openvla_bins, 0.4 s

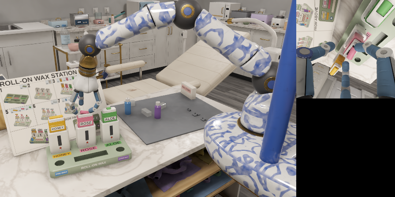R -244 34 1008, -22 83 52, 37 56 -74, 49, tips 0 -33 146, 25 15 145, -30 17 147. Base. Camera 622, 1 -92 -39

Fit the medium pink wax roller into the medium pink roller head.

129 115 123 128 128 128 110 128 128 128 131 130 129 128 128 128 128 128 128
